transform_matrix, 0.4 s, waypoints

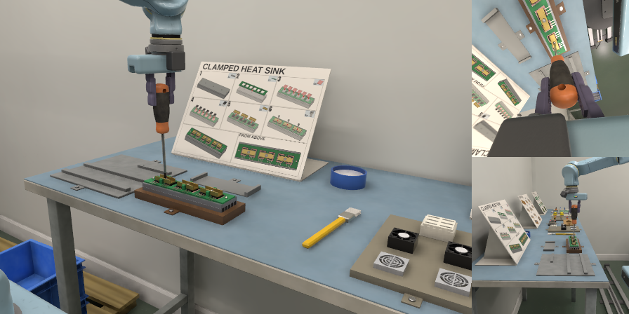R 472 -65 213, 0 1 -100, -97 25 0, 31. Base. Camera -156 -639 335, 81 52 -28, 54 -84 2
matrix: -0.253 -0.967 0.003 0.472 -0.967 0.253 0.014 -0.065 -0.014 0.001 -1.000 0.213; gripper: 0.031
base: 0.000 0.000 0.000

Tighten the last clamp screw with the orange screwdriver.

matrix: -0.441 -0.898 0.009 0.471 -0.898 0.441 0.001 -0.067 -0.005 -0.008 -1.000 0.210; gripper: 0.022
